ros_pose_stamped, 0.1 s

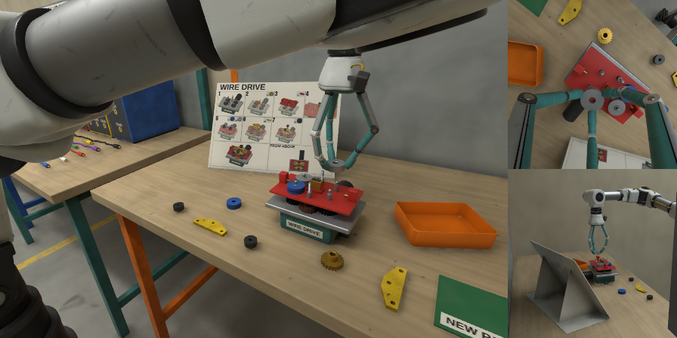R 505 -445 975, 0 0 -100, -10 99 0, 33, tips 0 -23 199, 20 12 199, -20 11 199. Base. Camera -4 -593 1205, 74 52 -42, 55 -83 -5
pose: {position: {x: 0.5050, y: -0.4450, z: 0.9750}, orientation: {x: -0.052, y: 0.999, z: 0.001, w: 0.001}}
gripper: {position: 0.0334}
thumb: {thumb_x: 0.0000, thumb_y: -0.0235, thumb_z: 0.1987}
index: {index_x: 0.0201, index_y: 0.0117, index_z: 0.1992}
middle: {middle_x: -0.0197, middle_y: 0.0109, middle_z: 0.1993}
base: {forward: 0.0000, left: 0.0000, turn_left: 0.000}

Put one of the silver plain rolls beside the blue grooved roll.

pose: {position: {x: 0.5072, y: -0.4032, z: 0.9874}, orientation: {x: -0.037, y: 0.999, z: 0.000, w: -0.001}}
gripper: {position: 0.0181}
thumb: {thumb_x: 0.0000, thumb_y: -0.0135, thumb_z: 0.1967}
index: {index_x: 0.0069, index_y: 0.0042, index_z: 0.1953}
middle: {middle_x: -0.0052, middle_y: 0.0036, middle_z: 0.1948}
base: {forward: 0.0000, left: -0.0001, turn_left: 0.000}
